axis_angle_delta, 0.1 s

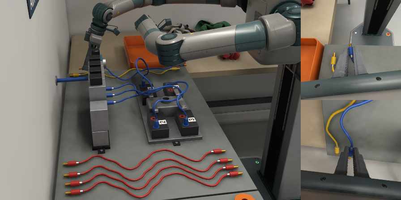R 821 -178 907, 35 3 -94, -4 100 2, 13. L 390 -175 908, -64 -11 -76, -21 98 3, 13. Base. Camera 702 1388 1583, -10 -87 -48, -99 11 0

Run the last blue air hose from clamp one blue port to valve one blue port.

right position: -4.0 3.2 4.7; rotation: 0.98 0.21 -0.01 3.5; gripper: 0.0
left position: -0.5 1.8 0.9; rotation: 0.34 -0.94 0.07 11.5; gripper: 0.0
base: 0.0 0.0 0.0
